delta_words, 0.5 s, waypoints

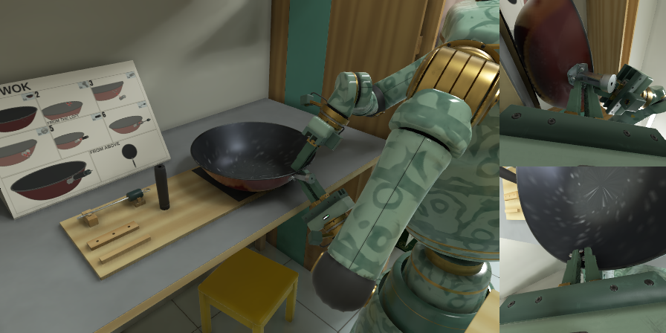R 117 438 765, -53 84 -14, 44 42 79, 9. L 131 461 751, -54 -56 63, 60 -78 -18, 7. Base. Camera 537, 0 50 87, 100 -1 0

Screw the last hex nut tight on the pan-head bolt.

R right 0 tipaway 0 close 2 L right 0 tipnear 2 ccw 2 tipleft 2 open 15 B500500500
